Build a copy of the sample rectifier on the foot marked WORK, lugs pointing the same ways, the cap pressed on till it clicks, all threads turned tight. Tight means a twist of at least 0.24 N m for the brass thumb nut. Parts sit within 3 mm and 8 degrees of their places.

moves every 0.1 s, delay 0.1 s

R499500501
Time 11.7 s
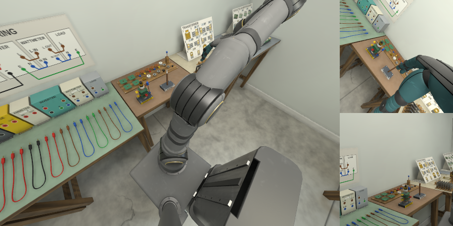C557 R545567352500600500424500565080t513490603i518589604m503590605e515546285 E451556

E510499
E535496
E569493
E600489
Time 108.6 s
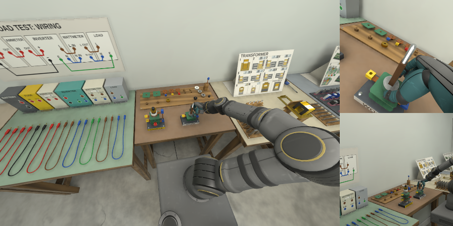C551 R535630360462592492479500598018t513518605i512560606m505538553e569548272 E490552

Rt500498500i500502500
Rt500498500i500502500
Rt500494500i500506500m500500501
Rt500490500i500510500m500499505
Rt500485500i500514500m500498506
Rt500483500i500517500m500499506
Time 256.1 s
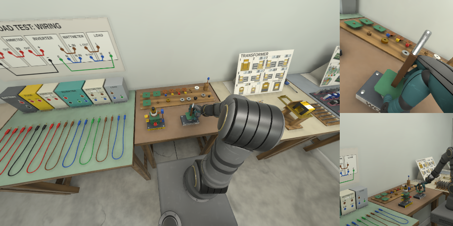C551 R533635360461592494483499599031t515509595i513570596m506537553e538540284 E490552

R500502501t498482509i499521506m500498507
Rt497483504i501509503m500499506
Rt500490500m500500505
Rt500496500i501500501
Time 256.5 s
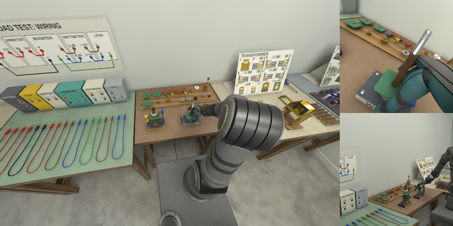C551 R533636360461592494483500599057t513492604i512588604m506536561e538540284 E490552

Rt500498500
hold
Rt500499500
R501498500t500502500i500499500
R504488501t500502501
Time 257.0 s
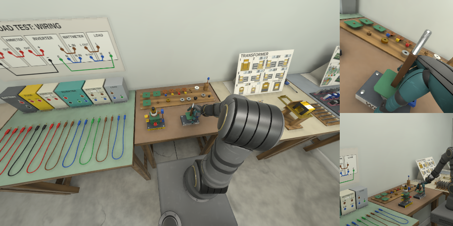C551 R533636360461592494483500599058t513490603i513587605m506536563e538540284 E490552

R508476505
R514467517
R519467531499501500500
R518480546i500504499
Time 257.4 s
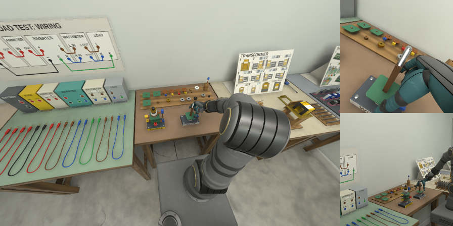C551 R537627364461592494483500599055t513492604i513583606m506536563e539540283 E490552

R513495557500502500500
R505508563500502500500
R499515565
R493519565501502500500
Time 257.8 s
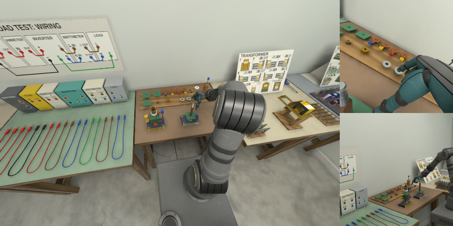C551 R540627383461592493485501599057t513492604i513587605m506536563e538545299 E490552

R489520565
R485519564501502500500
R483518564
R483515563
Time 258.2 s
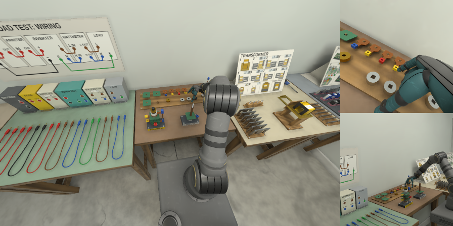C551 R536633404461592494486501599057t513492604i513587605m506536563e537555315 E490552

R485512561501502500500
R493508551
R501505539
R505502524
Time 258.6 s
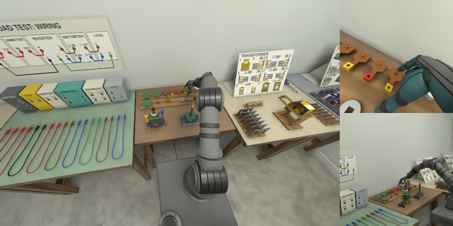C551 R533636422461592494488501599057t513492604i513587605m506536563e537569327 E490552

hold
hold
hold
hold
hold
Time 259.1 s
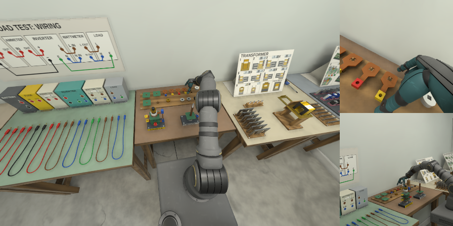C551 R533636425461592495488500599057t513492604i513587605m506536563e538572329 E490552

hold
hold
R500499499
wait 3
R495506504
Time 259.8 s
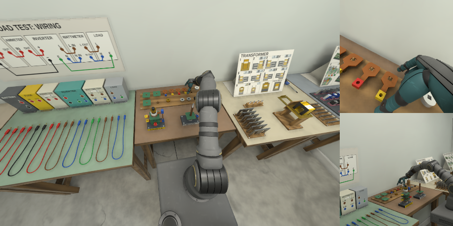C551 R533636425461592495488500599057t513492604i513587605m506536563e538571329 E490552

R491512508
R490520508
R494522505
R498517502
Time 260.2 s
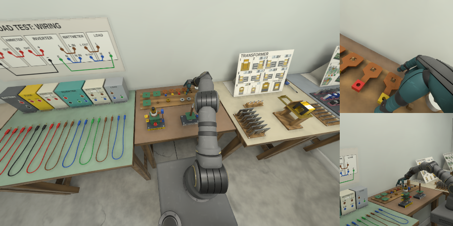C551 R531641427461592495488500599057t513492604i513587605m506536563e537575331 E490552

hold
R500503500
hold
hold
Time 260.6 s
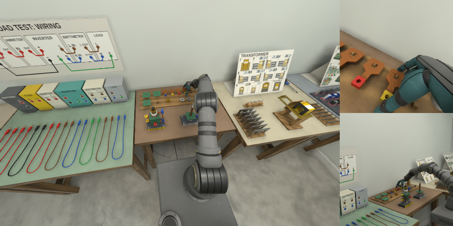C551 R531644427461592495488500599057t513492604i513587605m506536563e537576331 E490552

Rt500507501i500495501
hold
Ri500494500
Rt500504500i500496500
Rt500499500i499500500
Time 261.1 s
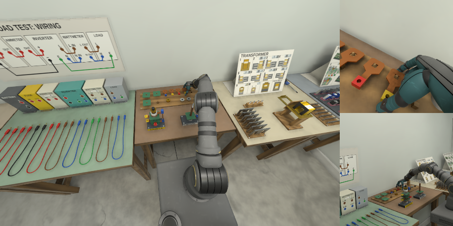C551 R531644427461592495488500599048t513498605i513581605m506536563e537576331 E490552

Rt500505501i500496501m500500499
Rt500510501i500490502m500500497
Rt500514501i501486502
Rm500500497
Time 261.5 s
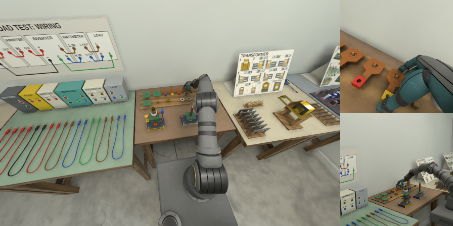C551 R531644427461592495488500599045t513500605i513580606m506536560e537576331 E490552

Ri501486501m500500497
Rt501512501
Ri500487501m500500497
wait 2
Rt501513501m500500497
hold
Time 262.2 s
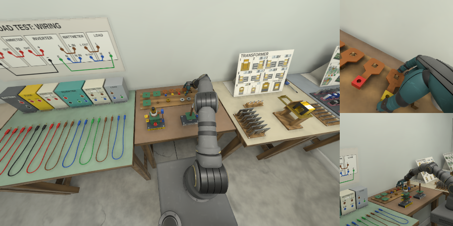C551 R531644427461592495488500599045t513499605i513579606m506536556e537576331 E490552

R500499500
R500497500
Rm500501499
hold
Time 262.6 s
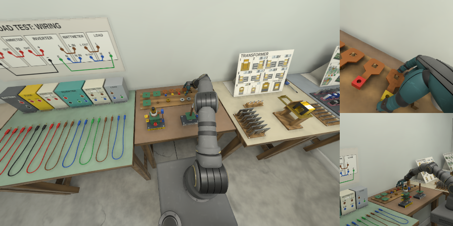C551 R531643427461592495488500599045t513499605i512579606m506536553e537576331 E490552

hold
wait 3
R501495500
R501490500
R501479498500502500500e494490495
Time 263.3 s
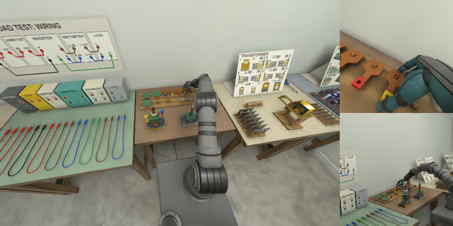C551 R531642427461592495488500599046t513499605i512579606m506537553e537576331 E490552

R501471496500505500500
R502460492500511500500
R504453487500516500500
R505451482500520500500
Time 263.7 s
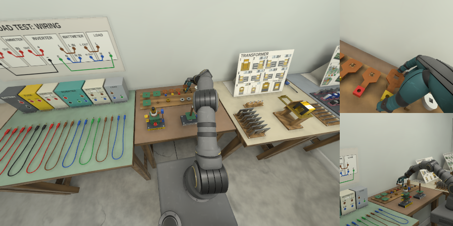C551 R531631425461592499498500600046t513499605i512579606m506537553e534567326 E490552

R504452478500522500500
R504456475500523500500
R503459472500523500500
R503463470500524500500
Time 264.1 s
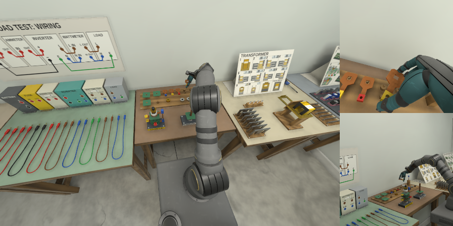C551 R533616418462592509523500597046t513499605i512579606m506537553e528554314 E490552

R502466468500524500500
R501470466499524500500
R500473464499524500500
R499476462499524500500e483485456
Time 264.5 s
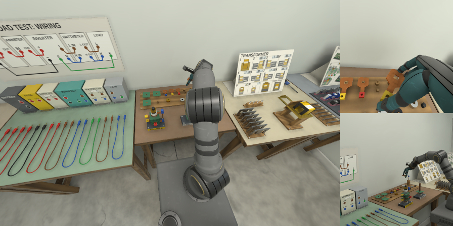C551 R533605407466592519549500587046t513499605i512579606m506537553e522546299 E490552

R499479461500524500500e483488456
R498483459500523500500e480492456
R498486457499524499500
R497488454499524499500
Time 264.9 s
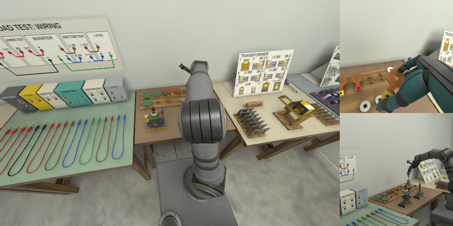C551 R533600394471592527570501571046t513499605i512579606m506537553e517543285 E490552

R496489452499524499500
R495492450500524499500
R494496449500524499500
R493501449500524499500
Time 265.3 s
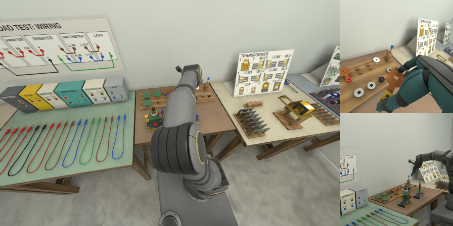C551 R532598378480592534587501550046t513499605i512579606m506537553e502548271 E490552

R493506450500523500500
R493511456500522500500
R494515464500519499500
R495516475499516499500
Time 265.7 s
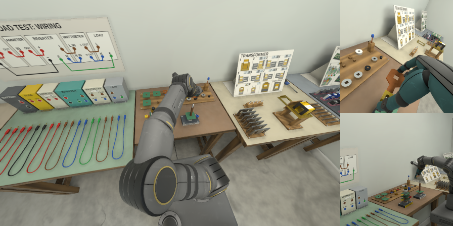C551 R530601363489592538596501526046t513499605i512579606m506537553e490559260 E490552

R497515485499512499500
R499510493
hold
hold
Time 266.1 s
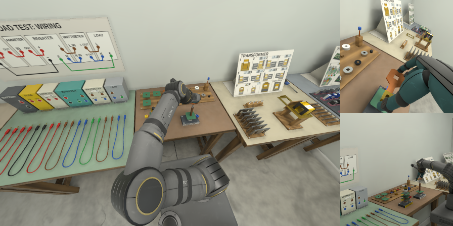C552 R528611354494592539599500515046t513499605i512579606m506537553e483569254 E490552

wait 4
R501500501
hold
hold
R502502501
R502505501e503497500
R502510501e502498500
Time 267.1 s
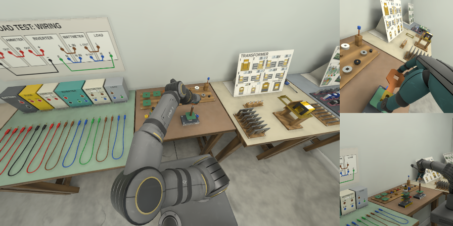C551 R530606359494592538599500516046t513499605i512579606m506537553e486563259 E490552

R501514501
R501516501
R501518501
R501518501
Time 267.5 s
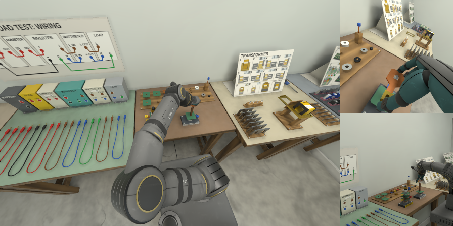C551 R530610359494592538599500516046t513499605i512579606m506537553e486563259 E490552

R501519500
R501519500
R501520501
R501523501
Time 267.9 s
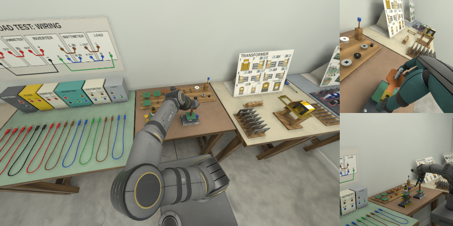C551 R530617359494592538599500516046t513499605i512579606m506537553e485564260 E490552

R501527501
R501530501
R501532500
R501529500
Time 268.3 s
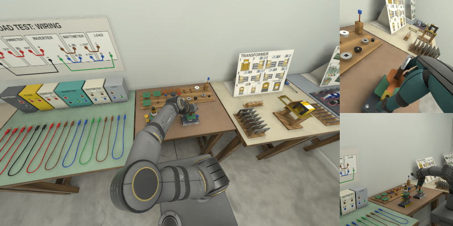C552 R528632354495592539599500515046t513499605i512578606m506537553e481571258 E490552

R501523500t500514501i501489501m500501500
R501514501
hold
hold
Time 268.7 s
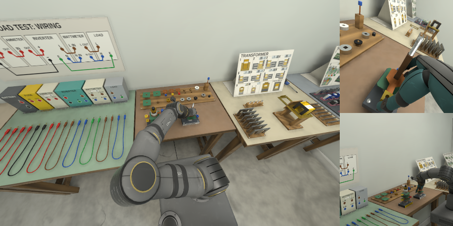C552 R528638354495592539599500515046t513499605i513579606m506538553e480572260 E490552

hold
Rt500510501i500492501
Rt500503500i500497500
Rt500499500i500501500
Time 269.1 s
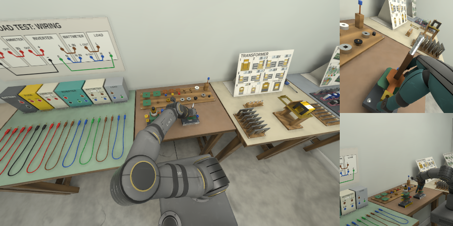C552 R528638354495592539599500515047t513499605i513579606m506538553e480572260 E490552

Rt500499500i500501500
Rt500498500i500502500
Rt500498500i500502500
Rt500497500i500503500
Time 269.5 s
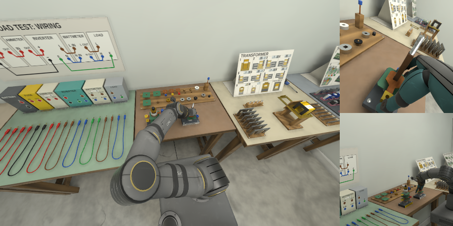C552 R528638354494592538599500515051t513496605i513582606m506538553e480572260 E490552

R501500500i500503500m500499502
Rt500498499i500503499m500499505
Rt500498499m500498506
Ri500502499m500499506
Rt500498500i500502500m500500505
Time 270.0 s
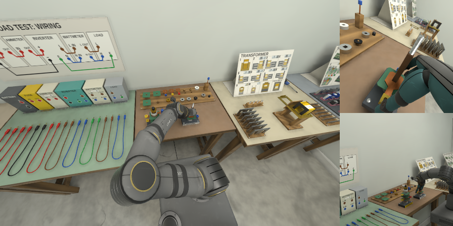C551 R530632359494592538599500516055t513493604i513585605m506536558e483567264 E490552

hold
hold
R501499500
R501494498
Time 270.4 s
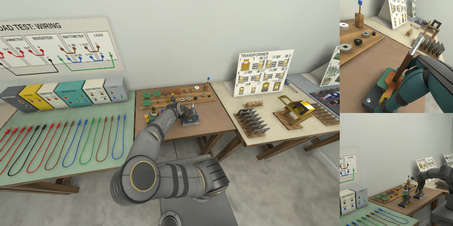C551 R530632359494592538599500516057t513492604i513587604m506537562e483567264 E490552

R502489496
R501489496
R501493498
hold
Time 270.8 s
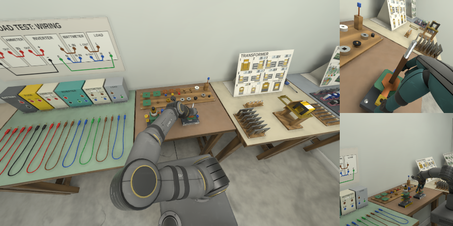C551 R530629358494592538599500516057t513492604i513587604m506537562e484566261 E490552

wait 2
Re497503500
Re490514500
Re484525500
Re480534500
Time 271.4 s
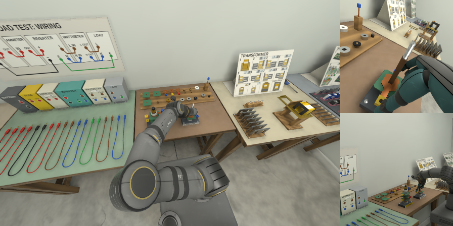C551 R530629358494592538599500516057t513492604i513587604m506537562e481570261 E490552

Re480539503
Re480543503
Re482546505
R502498500t500505501i500495501e485544505
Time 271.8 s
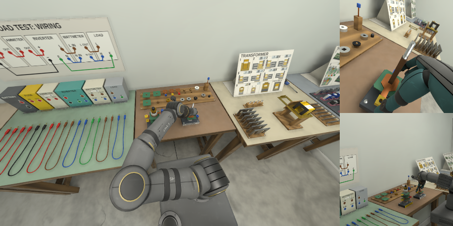C552 R528635353495592538599500515057t513492604i513587605m506537562e472589258 E490552

R505488496500497501500t500510501i500489501e492527501
R509475491500494501500t500513500i500486500e499506495
R512457493500489501500t500511500i500489500
R513445500500486500500t500509500i500491500
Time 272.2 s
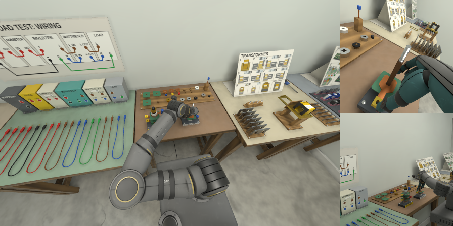C552 R530630351492592538598500519040t513502605i513574605m506537562e470594257 E490552

R515439512500482500500t500505500
R517439524500480500500t500505500i500496500
R521446534500478500500t500502500
R524456542500477499500t500502500
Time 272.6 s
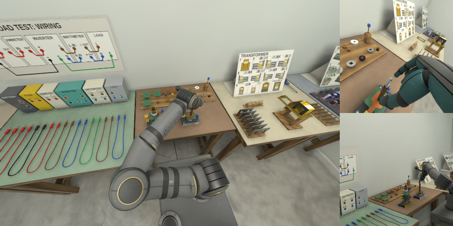C552 R534611355484592536592501538030t513509605i513568606m506537562e476577263 E490552

R526470547501476499500i500496500
R528482550501476500500t500506499i500492499m500500498
R530497551501475500500t500501500i500499500m500500501
R532509550501476500500i500503500
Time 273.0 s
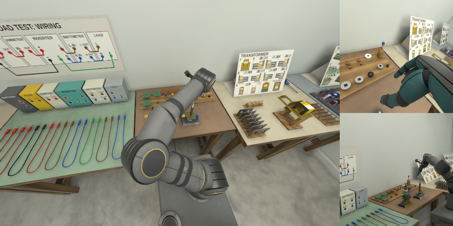C551 R543595375476592529578501563024t513512605i513562605m506537561e496553279 E490552

R531518546501477500500
R528523542501479501500
R526526539502481501500e552494541
R527532538502481500500e536509551
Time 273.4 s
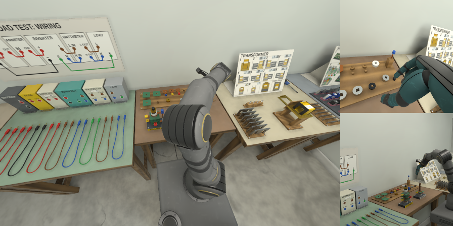C551 R553602389469592521559502580027t513511605i513567605m506537563e518544291 E490552

R528541538501480500500e528520559
R529551538500480500500
R528558536500480501500
R524562533501481502500
